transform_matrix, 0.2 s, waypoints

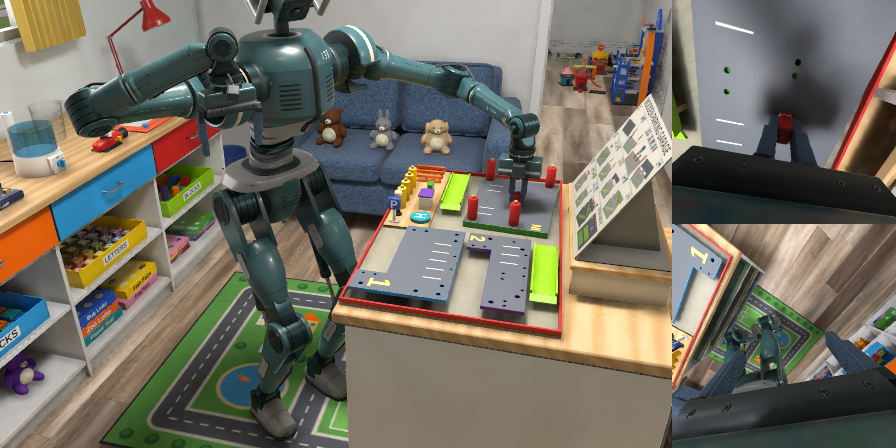R 238 -313 347, 0 -1 -100, -19 -98 1, 110. L 497 418 55, 1 0 -100, 90 43 1, 17. Base. Camera 1329 -993 800, -66 59 -46, 68 74 -3
right matrix: 0.981 -0.194 -0.004 0.238 -0.194 -0.981 -0.006 -0.313 -0.003 0.006 -1.000 0.347; gripper: 0.110
left matrix: -0.427 0.904 0.011 0.497 0.904 0.427 -0.001 0.418 -0.005 0.010 -1.000 0.055; gripper: 0.017
base: 0.000 0.000 0.000

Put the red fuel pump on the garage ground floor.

right matrix: 0.981 -0.194 -0.004 0.239 -0.194 -0.981 -0.006 -0.312 -0.003 0.007 -1.000 0.347
left matrix: -0.426 0.905 0.012 0.497 0.905 0.426 0.000 0.418 -0.005 0.011 -1.000 0.054; gripper: 0.031
